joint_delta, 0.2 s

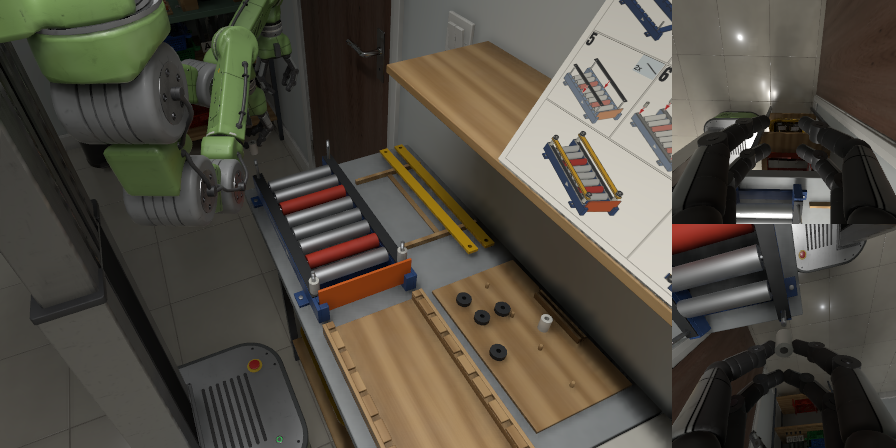R joints -63 10 31 80 130 140 21, 292 260 156, 4 22 -97, -98 18 1, 14, tips 18 -14 146, 18 15 146, -18 5 143, -18 -7 143. L joints 40 6 44 67 72 -162 -148, 433 493 150, 0 0 -100, 100 -1 0, 31, tips 18 23 147, 18 -23 147, -18 -23 147, -18 23 147. Torso joints 774. Base. Camera 118 -758 799, 25 69 -68, 92 -39 -5

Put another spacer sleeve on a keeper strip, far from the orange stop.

R499488497510500492503486t500511495i502483493m500494497r500506497 Lt500500500i500501500m500500500r500500500 B500500500
